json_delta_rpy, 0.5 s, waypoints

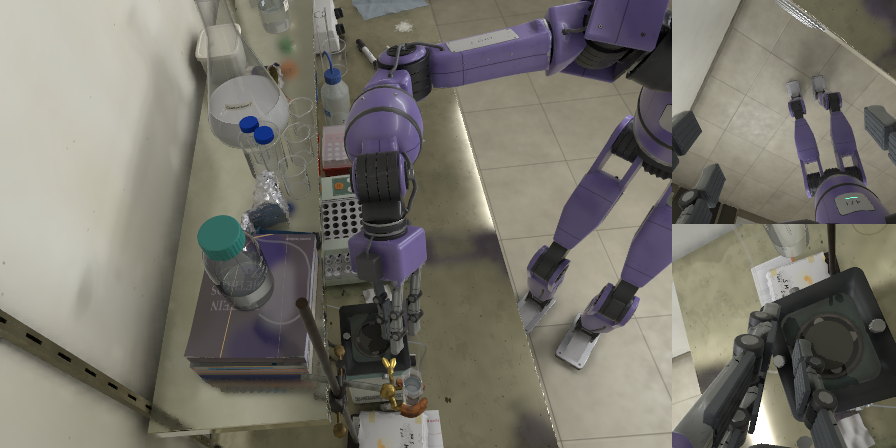R 731 -173 1070, 39 41 -83, 23 -91 -34, 20. L 476 110 1302, 0 0 -100, 0 -100 0, 128. Camera 961 14 1787, -36 -45 -82, -67 74 -11

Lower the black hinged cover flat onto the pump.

{"right": {"position": {"x": 0.2, "y": 0.3, "z": -0.9}, "rotation": {"roll": -0.2, "pitch": 0.6, "yaw": 0.0}, "grip": 0.01}, "left": {"position": {"x": 0.2, "y": 0.0, "z": 0.0}}}
